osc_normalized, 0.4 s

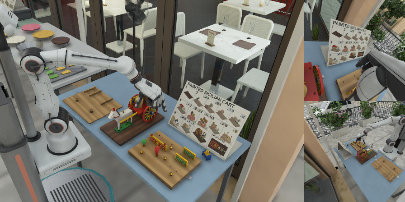R 512 -228 196, 0 1 -100, 70 -71 -1, 97, tips 21 -15 175, 22 146 177, 9 62 105, -14 57 94, -30 55 85. Base. Camera -170 -1114 1048, 50 64 -59, 80 -59 3

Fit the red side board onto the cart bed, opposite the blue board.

[-0.106, -0.387, -0.005, 0.005, 0.003, -0.462, -0.43, 0.000, 0.000, 0.000, 0.000, 0.000, 0.000, 0.000, 0.000, 0.000, 0.000, 0.000, 0.000, 0.000, 0.000, 0.000, 0.000, 0.000, 0.000]
